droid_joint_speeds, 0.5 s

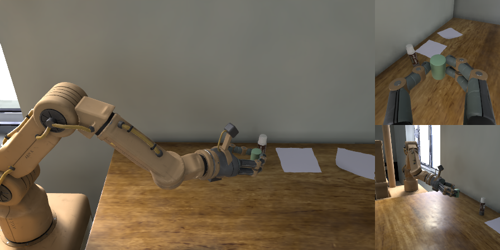R joints 98 33 98 -55 -51 151, 134 -507 125, 53 -80 -28, -83 -55 0, 19, tips 0 -16 122, 10 17 123, -10 18 123. Torso joints 465. Camera -471 -363 619, 83 0 -56, 1 -100 0

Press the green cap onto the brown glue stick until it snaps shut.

[-0.54, 0.19, -0.66, -0.35, 0.67, 0.35, 0.96, 0.000, 0.000, 0.000, 0.000, 0.000, 0.000, 0.000, 0.000, 0.000, 0.000]
